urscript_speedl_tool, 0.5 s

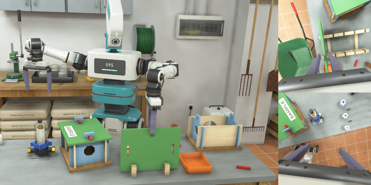R -559 481 1648, 0 100 0, -97 0 22, 128. L 80 559 1307, 0 100 0, -16 0 99, 36. Base. Camera 1592, 1 28 96, 100 -4 0

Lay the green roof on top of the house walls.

speedl(in_tool([0.000, 0.000, 0.000, 0.00, 0.00, 0.00]), a=5) # right
rq_move(0) # right
speedl(in_tool([0.000, -0.001, 0.009, 0.00, 0.00, 0.00]), a=5) # left
rq_move(255) # left
set_base([0.000, 0.000, 0.000])
